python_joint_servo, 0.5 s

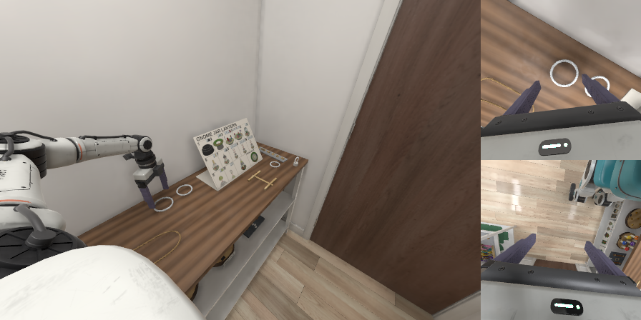R joints 153 69 -115 122 -53 108 -126, 296 -304 376, 0 0 -100, 0 100 0, 128. L joints 42 94 -64 72 100 -70 -78, 307 676 69, -1 -1 -100, 82 57 -1, 108. Torso joints 397. Base. Head 40 32. Camera 139 58 588, 65 55 -53, 64 -77 0
right.servo_j([2.667, 1.202, -2.008, 2.128, -0.932, 1.877, -2.198])
right.gripper.move(0.128)
left.servo_j([0.733, 1.634, -1.123, 1.258, 1.752, -1.227, -1.360])
left.gripper.move(0.108)
torso.move(0.397)
base.move(0.000, 0.000, 0.000)
head.move(0.698, 0.559)

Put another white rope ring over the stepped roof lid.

right.servo_j([2.667, 1.200, -2.008, 2.128, -0.931, 1.877, -2.197])
left.servo_j([0.707, 1.567, -1.139, 1.181, 1.739, -1.173, -1.309])
head.move(0.697, 0.559)
